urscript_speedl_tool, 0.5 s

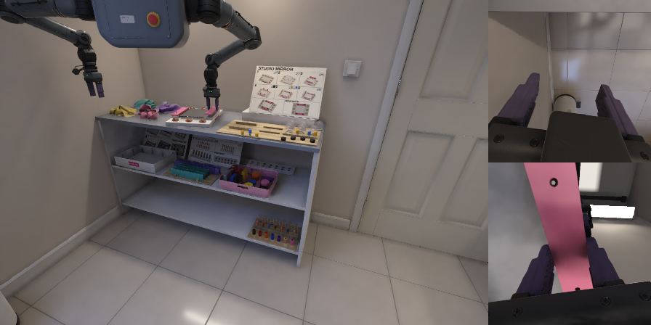R -198 349 1515, 1 100 0, -99 1 14, 43. L -850 248 1394, 0 100 0, 86 0 -52, 76. Base. Camera 1239, 0 44 90, 100 -1 0

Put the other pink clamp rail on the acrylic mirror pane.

speedl(in_tool([0.001, -0.002, 0.007, 0.00, 0.00, 0.00]), a=5) # right
rq_move(165) # right
speedl(in_tool([0.000, 0.000, 0.000, 0.00, 0.00, 0.00]), a=5) # left
rq_move(48) # left
set_base([0.000, 0.000, 0.000])
